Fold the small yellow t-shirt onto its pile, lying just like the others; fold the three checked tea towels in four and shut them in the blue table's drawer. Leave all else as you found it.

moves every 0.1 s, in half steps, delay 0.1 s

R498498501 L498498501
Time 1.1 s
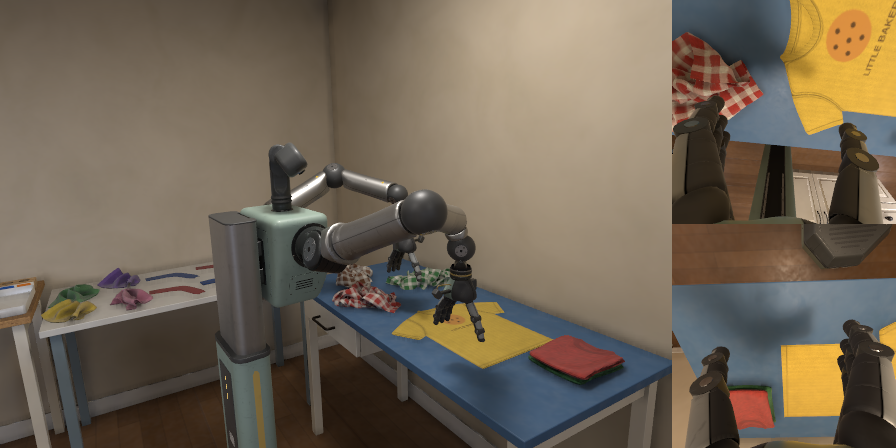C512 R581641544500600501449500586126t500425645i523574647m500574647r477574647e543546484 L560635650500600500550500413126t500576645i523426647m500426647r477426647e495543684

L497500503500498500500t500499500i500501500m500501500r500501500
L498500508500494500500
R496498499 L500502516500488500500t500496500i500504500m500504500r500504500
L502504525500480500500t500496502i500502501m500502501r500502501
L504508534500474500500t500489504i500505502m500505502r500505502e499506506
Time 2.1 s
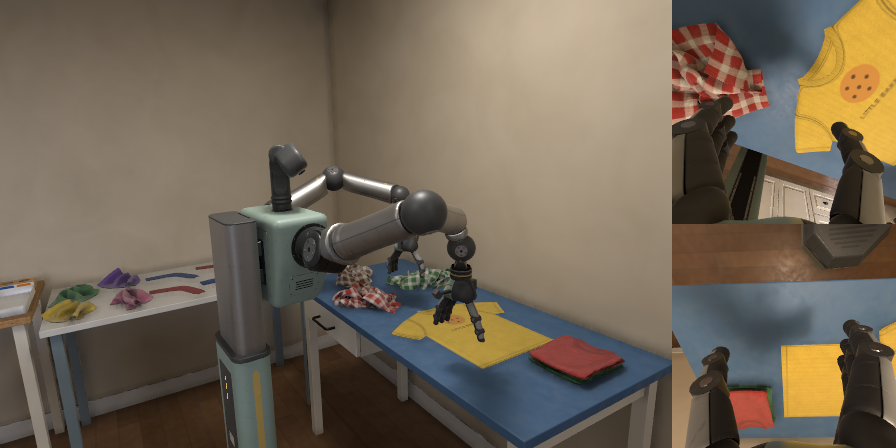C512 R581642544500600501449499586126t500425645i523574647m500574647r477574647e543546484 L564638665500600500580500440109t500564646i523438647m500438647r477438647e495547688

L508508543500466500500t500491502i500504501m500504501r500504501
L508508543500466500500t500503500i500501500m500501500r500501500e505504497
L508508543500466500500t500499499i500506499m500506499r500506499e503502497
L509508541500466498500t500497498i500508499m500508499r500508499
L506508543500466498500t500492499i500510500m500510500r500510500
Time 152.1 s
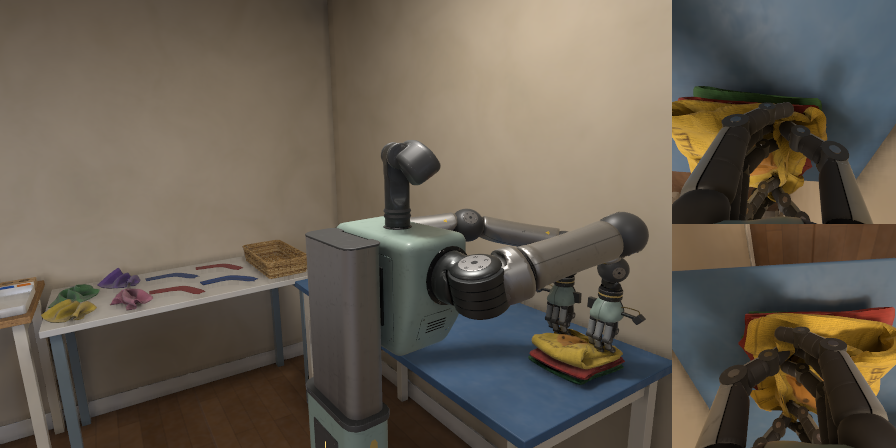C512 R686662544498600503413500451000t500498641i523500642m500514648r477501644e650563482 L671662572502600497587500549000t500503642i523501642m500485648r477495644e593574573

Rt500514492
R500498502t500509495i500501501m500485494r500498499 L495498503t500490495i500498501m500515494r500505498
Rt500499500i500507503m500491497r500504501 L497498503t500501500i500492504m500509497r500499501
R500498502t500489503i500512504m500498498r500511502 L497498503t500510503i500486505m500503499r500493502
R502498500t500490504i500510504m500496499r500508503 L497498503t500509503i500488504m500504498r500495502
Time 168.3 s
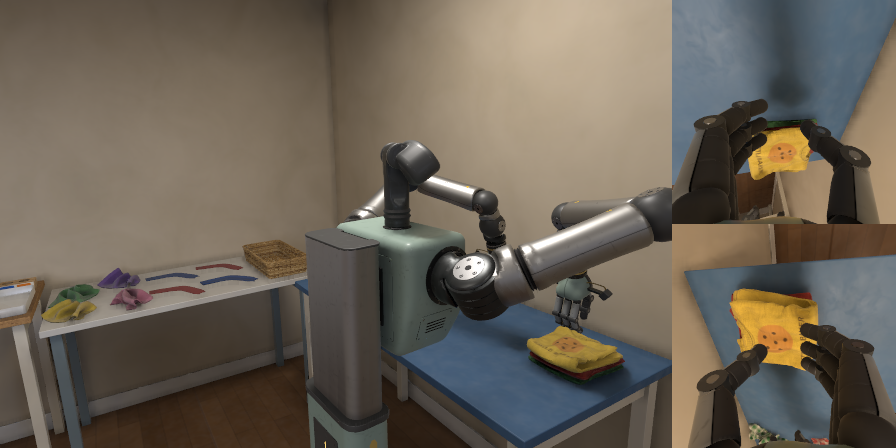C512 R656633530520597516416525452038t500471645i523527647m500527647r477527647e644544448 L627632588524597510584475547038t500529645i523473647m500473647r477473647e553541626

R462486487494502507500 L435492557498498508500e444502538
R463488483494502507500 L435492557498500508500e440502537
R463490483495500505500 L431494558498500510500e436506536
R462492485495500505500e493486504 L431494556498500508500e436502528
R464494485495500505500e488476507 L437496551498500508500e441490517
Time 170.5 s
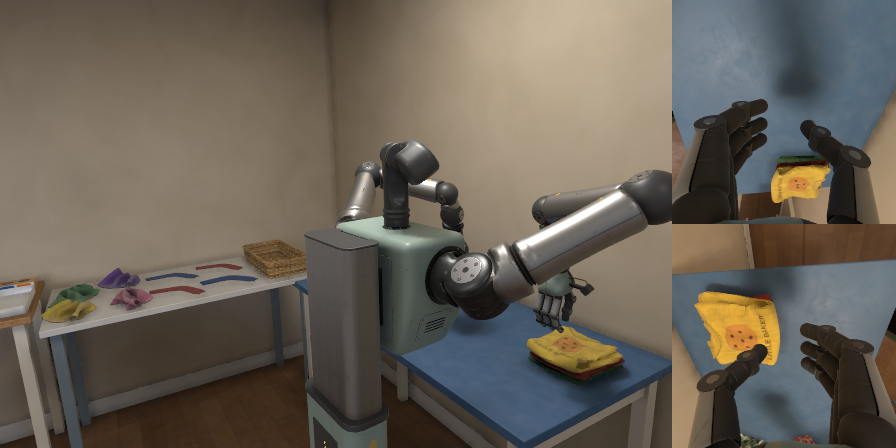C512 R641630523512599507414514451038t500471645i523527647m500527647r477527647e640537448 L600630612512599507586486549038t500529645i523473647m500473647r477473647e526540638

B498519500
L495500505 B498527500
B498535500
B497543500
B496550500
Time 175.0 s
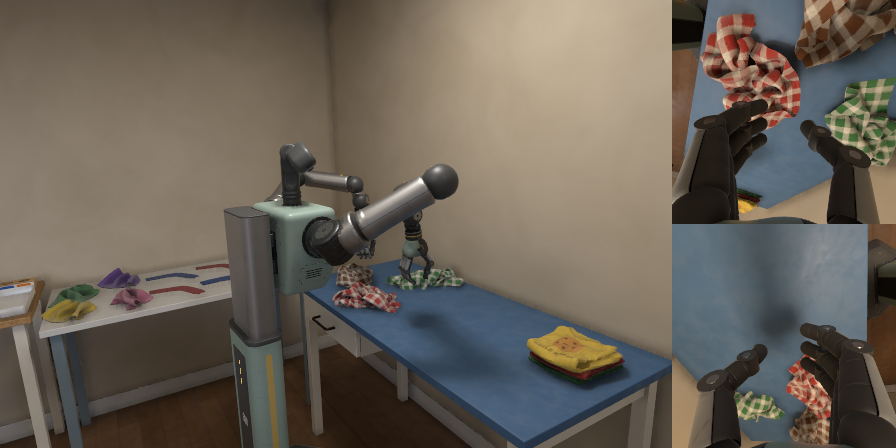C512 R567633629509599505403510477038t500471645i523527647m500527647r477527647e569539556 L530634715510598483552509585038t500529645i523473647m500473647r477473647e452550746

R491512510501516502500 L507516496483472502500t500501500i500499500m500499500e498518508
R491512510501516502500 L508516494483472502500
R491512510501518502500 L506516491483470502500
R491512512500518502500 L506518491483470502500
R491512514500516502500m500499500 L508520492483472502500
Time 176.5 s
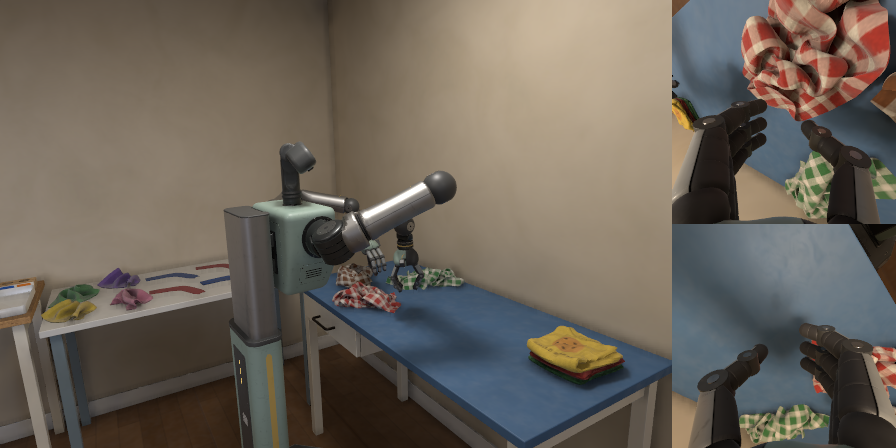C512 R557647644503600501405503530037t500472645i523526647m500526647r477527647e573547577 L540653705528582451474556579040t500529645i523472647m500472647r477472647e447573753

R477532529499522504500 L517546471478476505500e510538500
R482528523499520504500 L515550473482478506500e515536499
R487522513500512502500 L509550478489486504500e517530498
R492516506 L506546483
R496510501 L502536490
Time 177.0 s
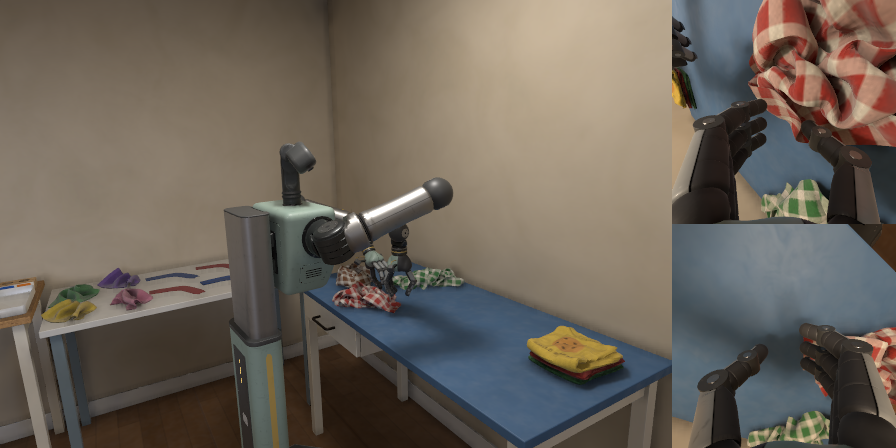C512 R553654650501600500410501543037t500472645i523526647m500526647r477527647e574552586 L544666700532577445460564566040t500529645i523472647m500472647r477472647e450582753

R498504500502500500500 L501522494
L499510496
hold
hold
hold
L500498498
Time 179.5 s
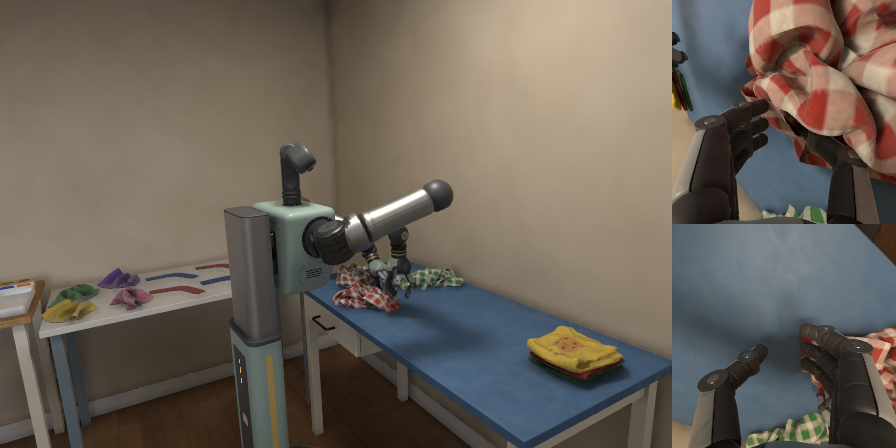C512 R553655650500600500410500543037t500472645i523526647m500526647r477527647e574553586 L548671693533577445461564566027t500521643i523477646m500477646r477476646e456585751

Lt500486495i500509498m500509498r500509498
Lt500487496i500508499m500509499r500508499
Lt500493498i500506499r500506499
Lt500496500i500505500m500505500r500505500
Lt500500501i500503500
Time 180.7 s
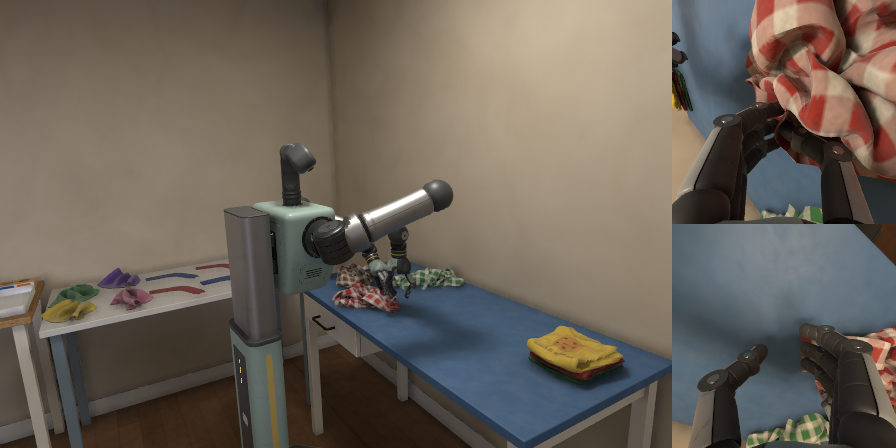C512 R553655650500600500410500543037t500472645i523526647m500526647r477527647e574553586 L548671693533577445461564566000t500503640i523495643m500488646r477495643e456585751

Lm500512496r500504499
Lt500489494i500504499m500514495r500503499
Lt500490495
Lt500490495m500515495r500502500
Li500503500r500502500
Lt500490494m500516494
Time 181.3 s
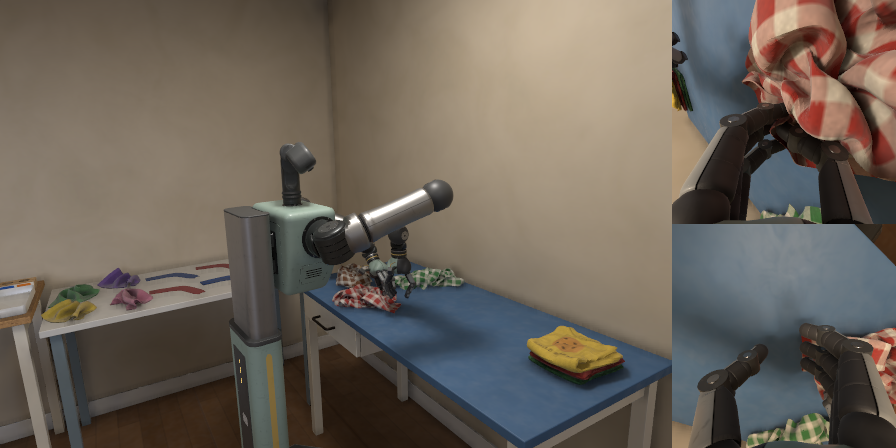C512 R553655650500600500410500543037t500472645i523526647m500526647r477527647e574553586 L548671693533577445461564566000t500500639i523500642m500487647r477500642e456585751

Lt500489494i500503499r500502500
L498494500502500500500m500517494
L498486501503498503500r500502500
L497472505505496505500t500488494
L496462509506494510500t500488493i500501500m500518493
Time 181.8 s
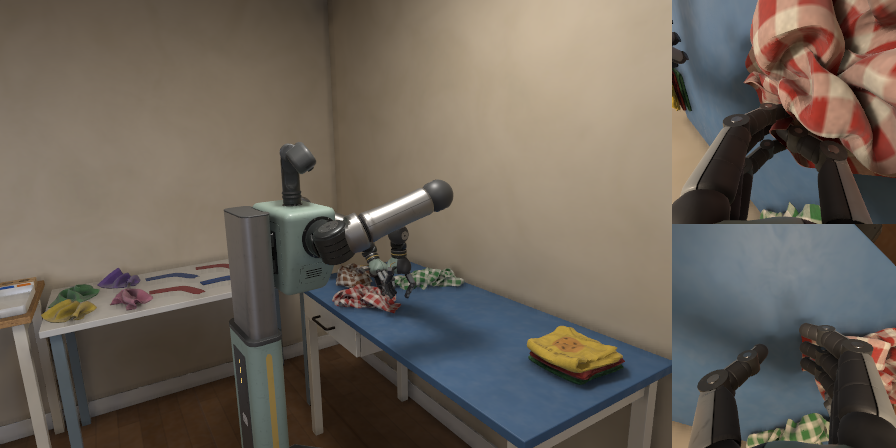C512 R553655650500600500410500543037t500472645i523526647m500526647r477527647e574553586 L548669693532578446459563566000t500500640i523502641m500487647r477502642e455583751

L495452511507492512500r500501499
L495446511509490512500t500487493i500502500m500519493r500502500e509456496
L495448511509490512500e509458496
L496454509507492512500r500501500
L497466505506496510500t500487492i500502500m500520492r500502499
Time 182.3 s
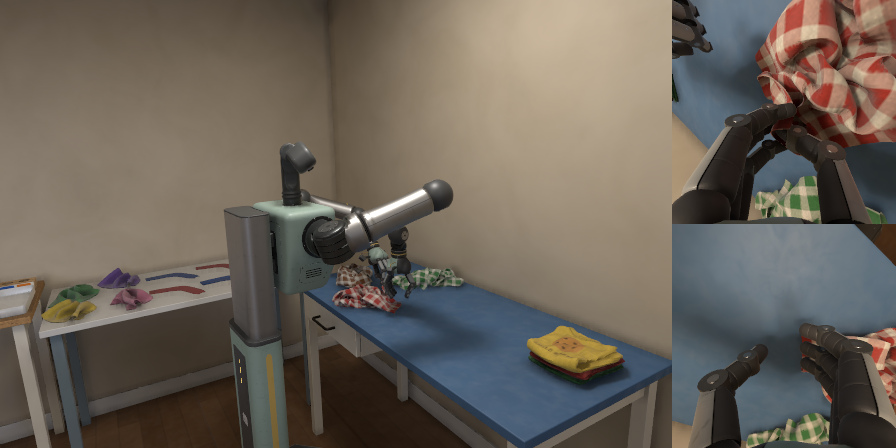C512 R553656650500600500410500543037t500472645i523526647m500526647r477527647e574553586 L546657697528585455448553567000t500499641i523504642m500487648r477503642e456573751

L497480503503498505500
L500490502501498502500t500487492m500521492
hold
hold
hold
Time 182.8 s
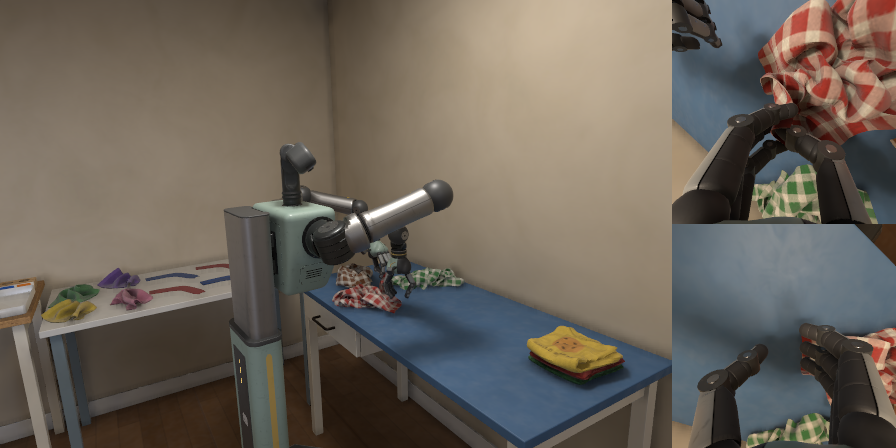C512 R553655650500600500410500543037t500472645i523526647m500526647r477527647e574553586 L546653698525587457444550567000t500499641i523506642m500487649r477504642e457572750

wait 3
R498500501
R495502505
R493506513e495502521
R489510522e493504531
R485518529e493514537
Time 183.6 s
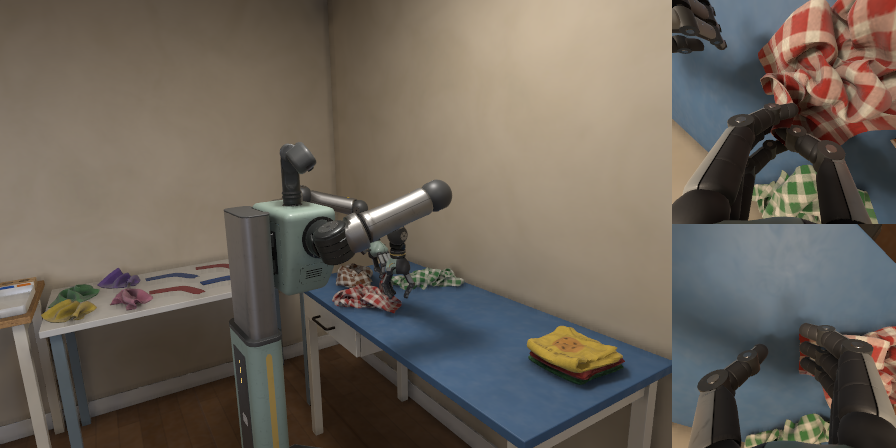C512 R552657653500600500410500543037t500472645i523526647m500526647r477527647e573553590 L546653698525587457444550567000t500499641i523506642m500487649r477504642e457571750

R484524533e492518541
R484528533 L499498498
R482532533
R483538529
R486540525
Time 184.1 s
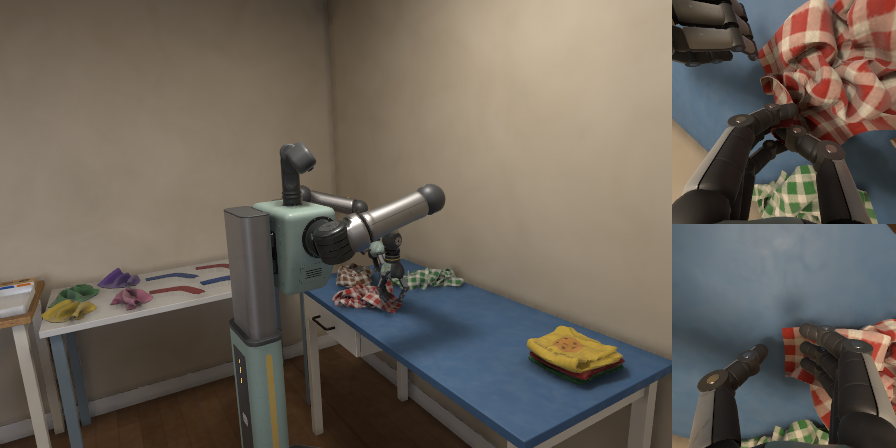C512 R548665662500600500410500543037t500472645i523526647m500526647r477527647e571559601 L546653698525587457444550567000t500499641i523506642m500487649r477504642e457571750

R489540520
R491538514
R492534506
R498526500
R499518496
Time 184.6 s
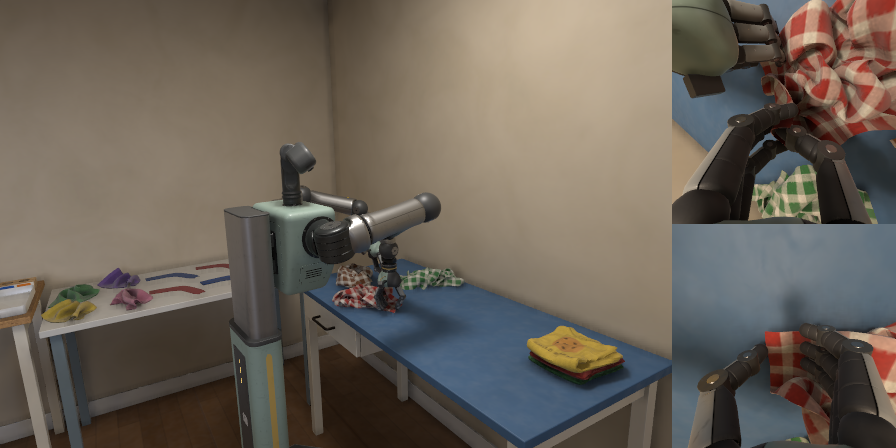C512 R546675666500600500410500543037t500472645i523526647m500526647r477526647e570567606 L546653699525587457444550567000t500499641i523506642m500487649r477504642e457571750

R499510498
hold
R501508496m500501500
hold
Ri500501500
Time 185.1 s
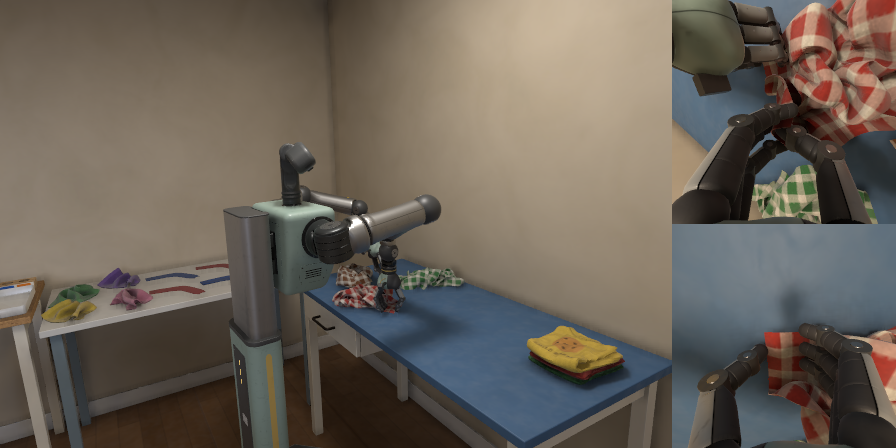C512 R545676667500600501410499543035t500472645i523525647m500525646r477525646e570567606 L546653698525587457444550567000t500499641i523506642m500487649r477504642e457572750

hold
Rt500503500i500498500m500499501r500499501
Rt500505499m500498500r500499500
Rt500511497i500494499m500495499r500495499
Rt500514496i500492498m500493499r500493499
Rt500517494i500491497m500491498r500491498
Rt500512496i500493498m500492499r500493499
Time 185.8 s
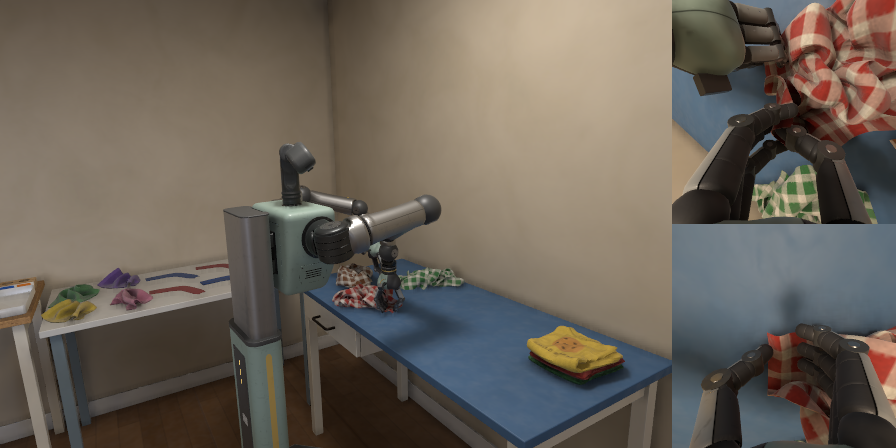C512 R545676667499600501410499543021t500482642i523519645m500521645r477521645e570567606 L546653699525587457444550567000t500499641i523506642m500487649r477504642e457572750

Rt500511496i500493499m500491499r500493499
Rt500505499r500495500
Rt500505499i500495500m500494500r500495500
Rt500502500
Rt500504500i500496500m500495500r500496500
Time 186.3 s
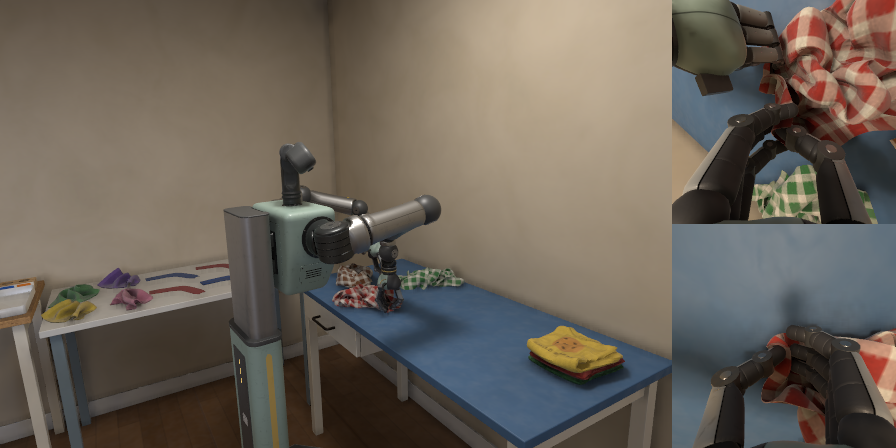C512 R545677667500600501410499543001t500493639i523510644m500513644r477512644e570568606 L546653698525587457444550567000t500499641i523506642m500487649r477504642e457571750

hold
Rt500508497i500495499m500493499r500495499
Rt500508497m500492498r500495499
Rt500511495i500495498m500490497r500494498
Rt500511495i500496499m500489497r500495499
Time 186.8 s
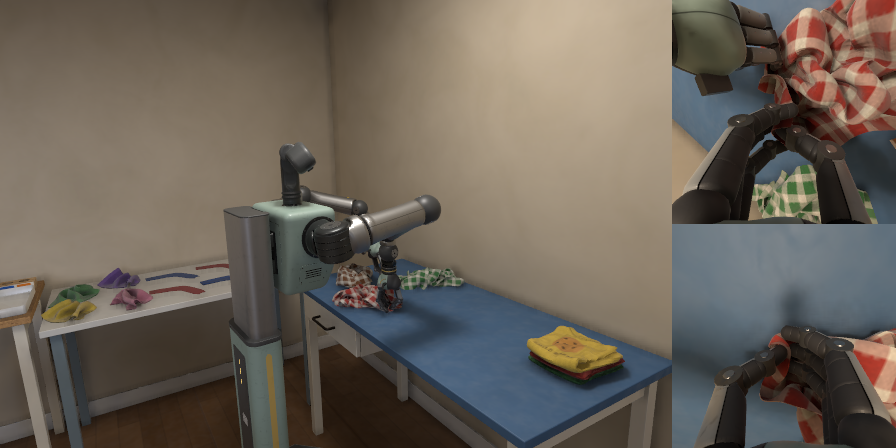C512 R545676667500600501410500543000t500495640i523505643m500512645r477507643e570567606 L546653698525587457444550567000t500499641i523506642m500487649r477504642e457571750

Rt500512494i500496499r500495499
Ri500496499m500488497
Rt500512494i500496499r500496499
Ri500496498m500487496
Rt500513493i500495498r500497499
Rm500486496
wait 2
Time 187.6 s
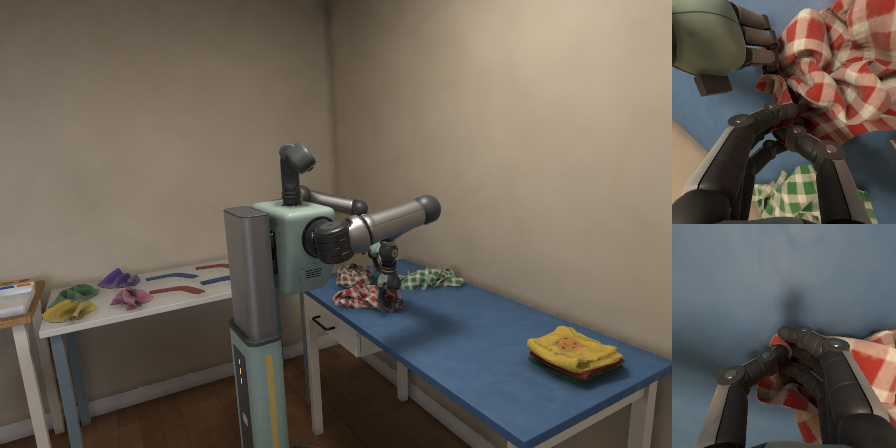C512 R545676667500600501410500543000t500496641i523503643m500512645r477501642e570567606 L546653698525587457444550567000t500499641i523506642m500487649r477504642e457572750

R501500494
R504494493498498500500
R509482488498494500500
R514466485500490500500t500513493i500496499m500485495e502470484
R516452483500486500500t500513493r500498499
R521446480500484500500
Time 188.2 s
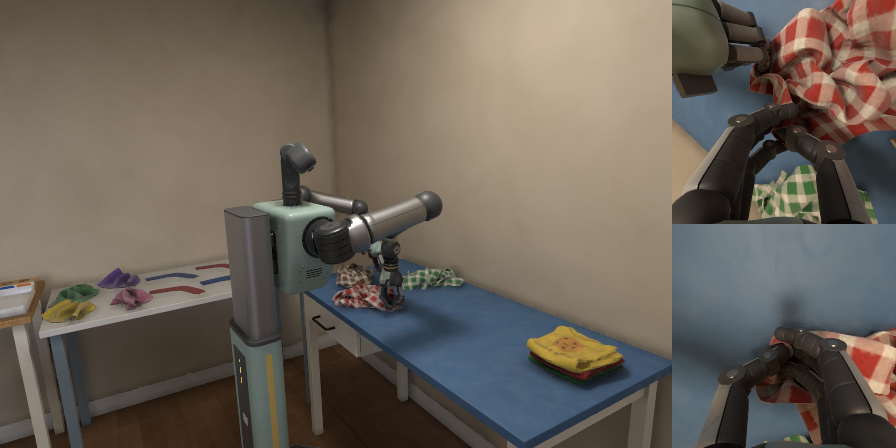C512 R548670664500600500407500536000t500498640i523499642m500514647r477501642e570562603 L546653698525587457444550567000t500499641i523506642m500487649r477504642e457571750

R521444480500484500500m500483494r500498499
R523442481500484500500t500512493i500499500r500498500
R521446482500486500500r500498500
R516452483500488500500t500513493i500499500
R513464487500490500500m500482493r500498499
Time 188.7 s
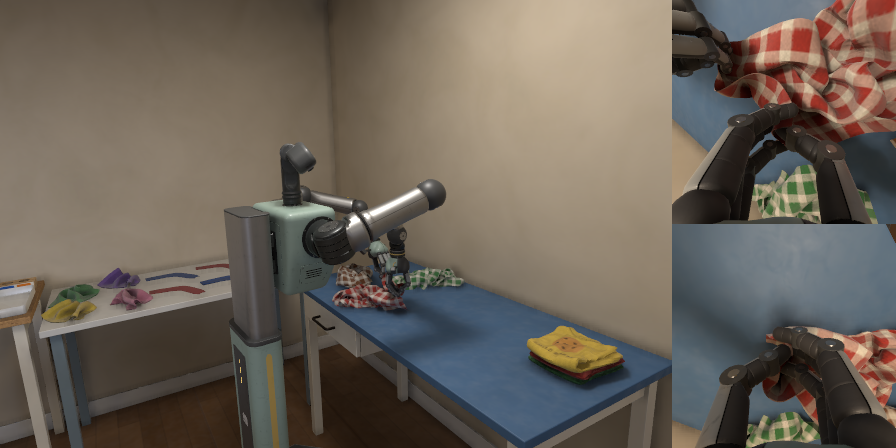C512 R554656660500600500403500523000t500499640i523497642m500514647r477499642e571552594 L546653698525587457444550567000t500499641i523506642m500487649r477504642e457572750

R509478490500494500500i500499499
R504488493500496500500t500513492i500498499m500481493r500497499
hold
Ri500499500
hold
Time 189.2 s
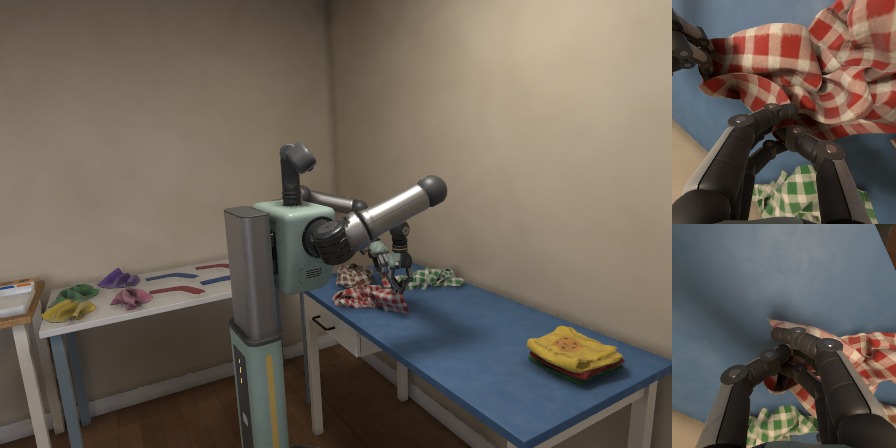C512 R555653659500600500402500520000t500499641i523496641m500514648r477498642e571550592 L546653698525587457444550567000t500499641i523506642m500487649r477504642e457572750

hold
Rt500514492
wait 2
Rm500480493
Ri500499500
hold
Rr500498499
R501500496500502500500t500511494i500502501m500482493r500499500
R503500495500506500500t500502499i500507503m500487496r500504503
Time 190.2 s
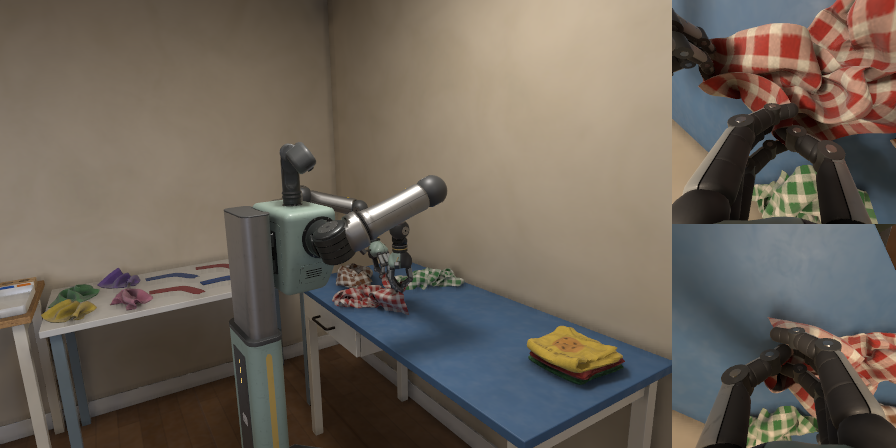C512 R555653658500600500402500520000t500499641i523495641m500514648r477498642e571550592 L546653698525587457444550567000t500499641i523506642m500487649r477504642e457571750

R506502491500510500500t500491503i500515505m500495498r500512504
R509504488500514500500t500491504i500511505m500493498r500509504
R511504486500514500500t500488504i500510503m500496498r500510503e502500492
R511502486500516500500i500503501m500496498r500503501
R511502488500516498500t500492501i500505500m500501499r500505500
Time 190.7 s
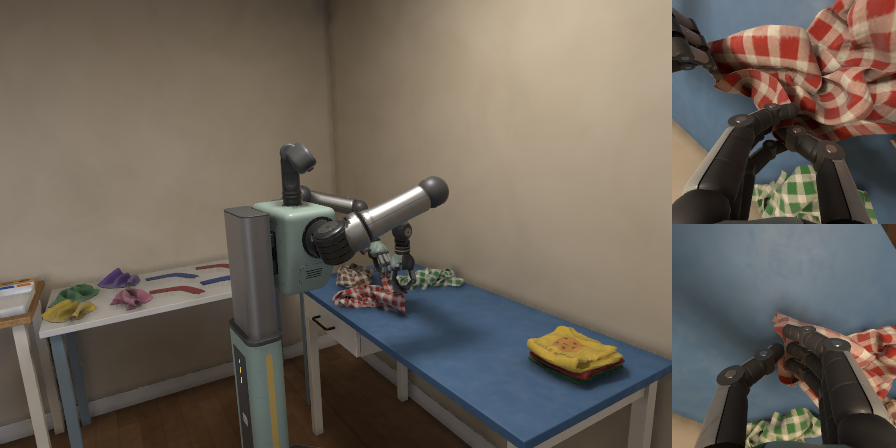C512 R558654656500600500405500532003t500488645i523509647m500509647r477509647e572551590 L546653698525587457444550567000t500499641i523506642m500487649r477504642e457572750

R511504488500516498500t500499500i500501500m500500499r500501500
R511504486500514500500t500498499i500504500m500504500r500504500
R511504486500514500500t500501499i500501500m500502500r500501500
R509504488502516500500t500497500i500504500m500505501r500504500
R509504488502516500500t500499500i500501500m500502501r500501500
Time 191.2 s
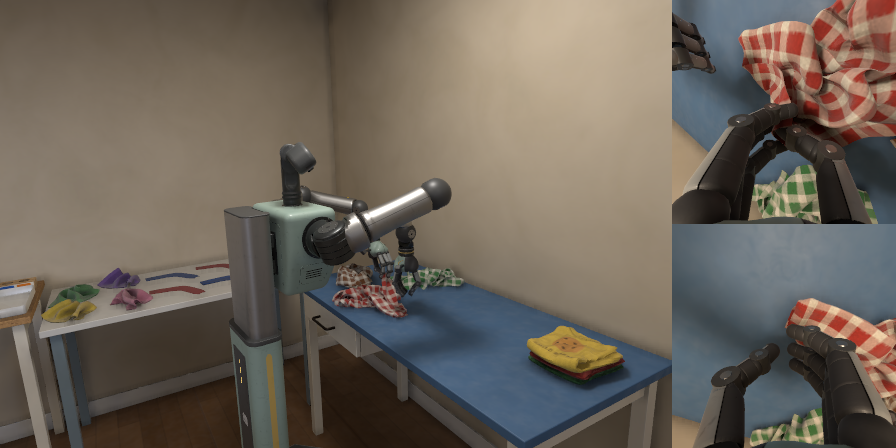C512 R561655653500600500411500545009t500486645i523512647m500512646r477512647e573552587 L546653698525587457444550567000t500499641i523506642m500487649r477504642e457572750

R511502488500514500500t500496500i500504500m500505500r500504500
R511502486500514500500t500499500i500501500m500501500r500501500
R509502490500514500500t500496500i500504500m500504500r500504500
R506502491500510500500t500494500i500506500m500506500r500506500
R503500495500506500500t500491500i500510500m500509500r500509500
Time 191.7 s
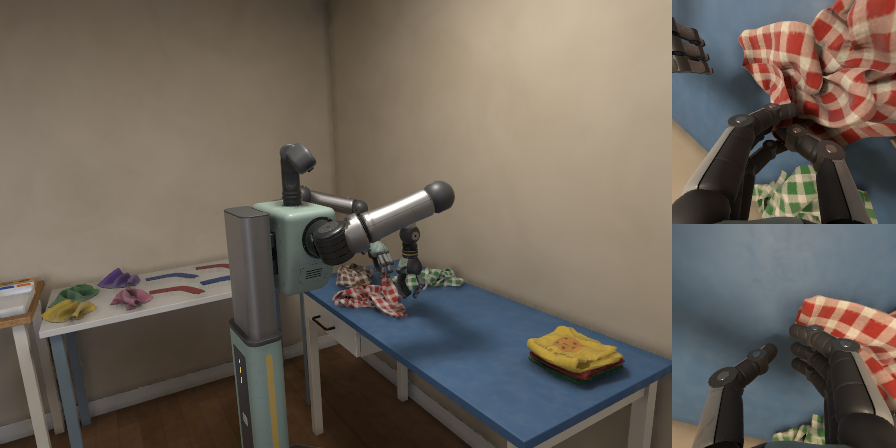C512 R564656651500600500417500556018t500481645i523517647m500517647r477517647e575554584 L546653698525587457444550567000t500499641i523506642m500487649r477504642e457572750

Rt500489500i500511500m500511500r500511500
R499500498t500489500i500510500m500510500r500510500
Rr500507500
hold
R499498498t500498500 L499496498
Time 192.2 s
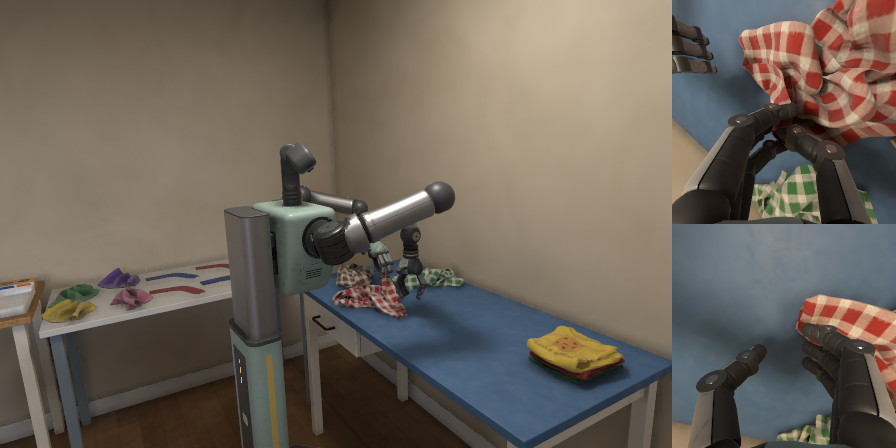C512 R565657651500600500418500557043t500469645i523529647m500529647r477529647e575554584 L546653698525587457444550567000t500499641i523506642m500487649r477504642e457572750

R501494494502496500500 L499490498502498500500
R505492489504494501500t500499500i500501500m500501500r500501500 L497482497504494501500
R509486479508488502500 L497468495508488502500
R513482472510482502500t500498500i500502500m500502500r500502500 L497454493511484505500
R518478465513478505500 L498442489515482506500t500486492
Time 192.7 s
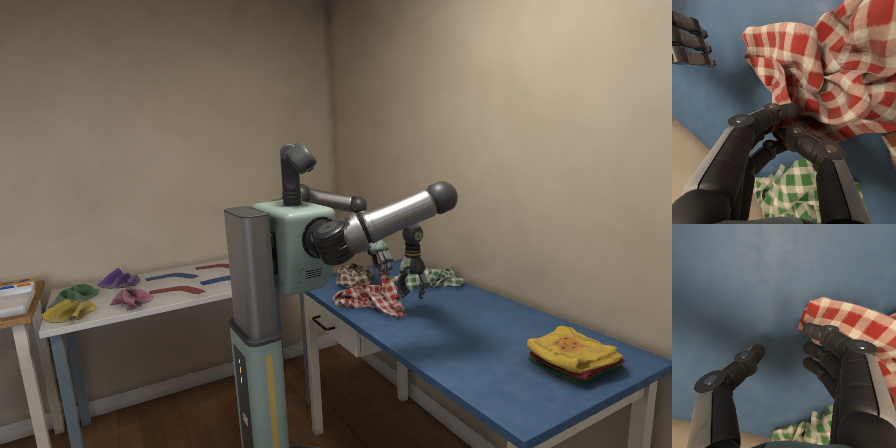C512 R567654647498600506412495547046t500468645i523531647m500531647r477531647e576553576 L546645698527590465437544564000t500499641i523506642m500487649r477504642e456568750

R521476464513476505500i500502500r500502500 L498436489515480506500e518450484
R520478468515476506500m500501500 L500434492515478506500t500486491
R519478472515476506500t500498500i500502500m500502500r500502500 L500436492515476508500i500501500r500502500
R518480475513476505500r500501500 L502436492515478506500t500486491
R515482479514476503500i500501500m500501500e495500452 L502436492514480503500m500522491
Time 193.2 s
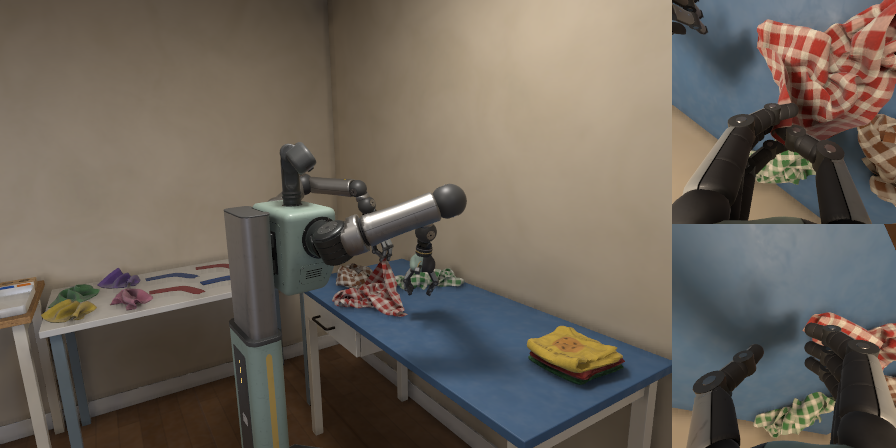C512 R572648640491598517405487527049t500466645i523533647m500533647r477533647e576554557 L546630697528594482424533556000t500499641i523506642m500486649r477505642e461555745

R514484485516478502500e494502454 L502438492508480502500
R513484487518480502500 L504438491506480499500
R511486486518480502500 L507438489507482497500e506446473
R513486489516480500500 L511438490505482497500r500501499e503440468
R514486491516480500500 L511436488505482497500e506442464
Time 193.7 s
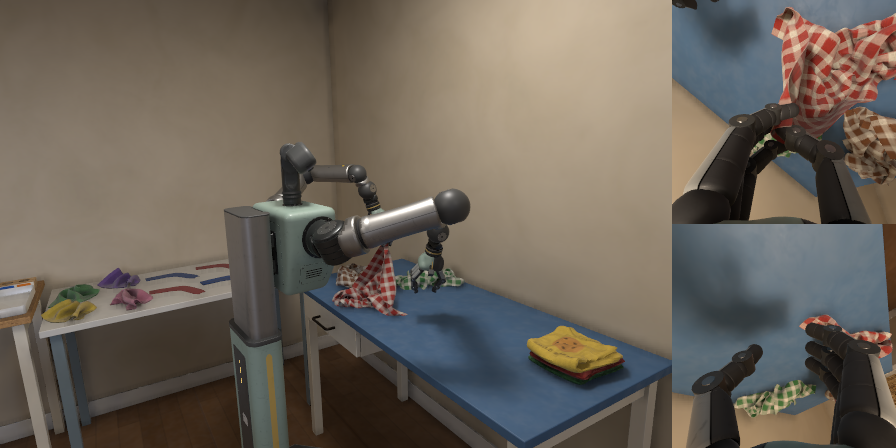C512 R577644636485594531402483503050t500465645i523533647m500533647r477533647e574555544 L548612694531595494414531542000t500499641i523507642m500486649r477506642e463542739

R514486493518478502500 L511436490507482497500e507442461
R514486493518478502500 L512438491507482497500e504440456
R512488493516480500500 L515438489505482497500e503440451
R512488494516480500500 L512438491505482497500e505448454
R511488496518480500500 L511438490505482497500e503450451
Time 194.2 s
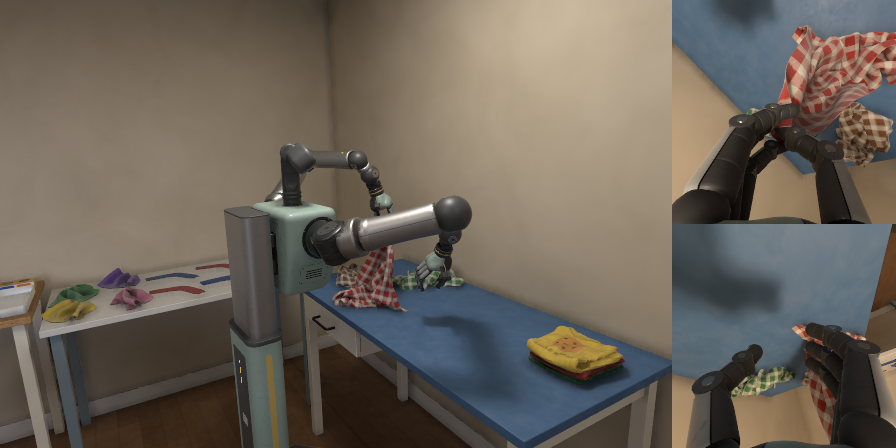C512 R580641635477588541403483483050t500465645i523533647m500533647r477533647e572559535 L552597692533594504410531530000t500499641i523507642m500486649r477506641e463526727

R509488498518482500500 L512440493506484493500e497452452
R509490498517486498500 L514438493506484491500e497462460
R509490498517486498500 L512438493507486489500e500470465
R509490498517486498500 L512440493507486489500e496466458
R508490500517486496500 L514440495507486489500e493462451
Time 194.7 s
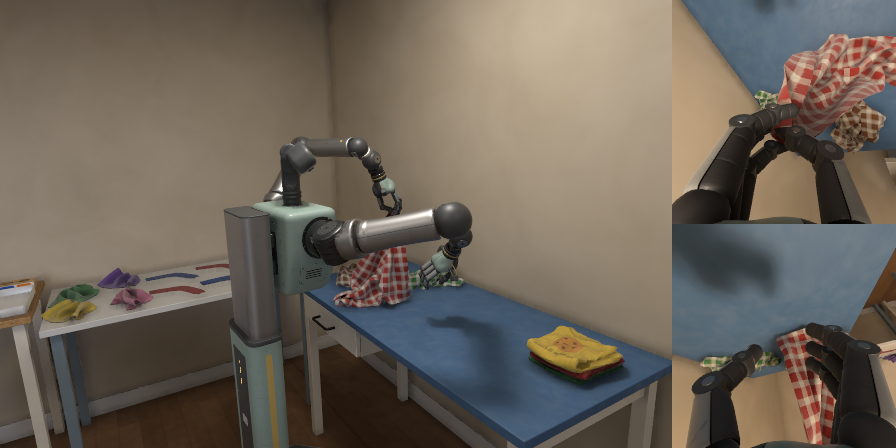C512 R583639635471581551407488466050t500465645i523533647m500533647r477533647e571562530 L556581690539591514409536518000t500499641i523507642m500486649r477506641e462515716

R508490500517486496500 L515438495506486491500e499468452
R508490500517486498500 L515440495506486491500e504476458
R508490502517486498500 L517442496505486489500e507480461
R505492503515486497500 L515446497505488489500e507482463
R503492503513488497500 L511454498506490493500
